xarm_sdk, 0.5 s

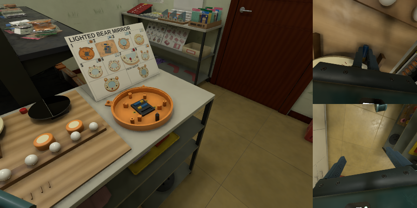R 341 -338 207, 0 0 -100, 0 100 0, 110. L 117 642 26, 0 0 -100, -92 39 0, 13. Base. Head 17 39. Camera 111 25 449, 74 23 -63, 30 -96 0
right.set_servo_cartesian([341.3, -338.1, 207.5, -180.0, 0.0, 180.0])
right.set_gripper_position(850)
left.set_servo_cartesian([116.8, 641.5, 25.6, -179.8, -0.2, -113.0])
left.set_gripper_position(101)
base.move(0.0, 0.0, 0.0)
head.move(17.2, 39.1)

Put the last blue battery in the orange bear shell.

right.set_servo_cartesian([341.2, -338.1, 207.5, -180.0, 0.0, 180.0])
left.set_servo_cartesian([102.5, 629.2, 40.4, -179.8, -0.1, -112.9])
left.set_gripper_position(57)
